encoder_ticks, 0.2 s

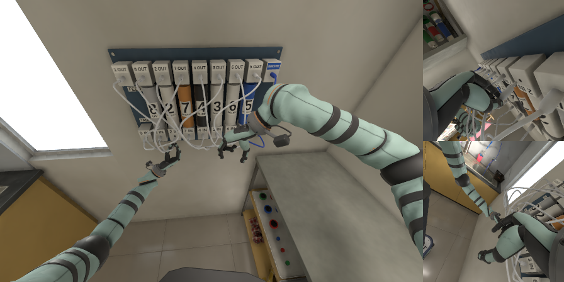R joints 74 49 -48 112 123 -86 23, 390 -34 1195, -8 2 -100, 20 98 0, 32, tips 12 8 104, 13 69 105, 6 37 62. L joints 23 23 -13 63 -36 69 -126, 557 207 1081, 40 -17 90, -35 88 32, 0, tips 13 -31 104, 18 -46 105, 3 -40 105. Torso joints 360. Base. Head 4 38. Camera 94 6 1502, 77 5 -64, 7 -100 0
2890,2611,1507,3318,3443,1074,2314,32,12,8,104,13,69,105,6,37,62,2312,2305,1899,2766,1639,2838,618,0,13,-31,104,18,-46,105,3,-40,105,360,0,0,2048,2093,2479

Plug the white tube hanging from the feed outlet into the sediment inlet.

2890,2611,1507,3317,3443,1074,2314,32,13,9,104,13,69,105,6,37,62,2323,2308,1900,2751,1639,2846,618,0,14,-48,97,17,-35,100,4,-34,102,360,0,0,2048,2093,2480
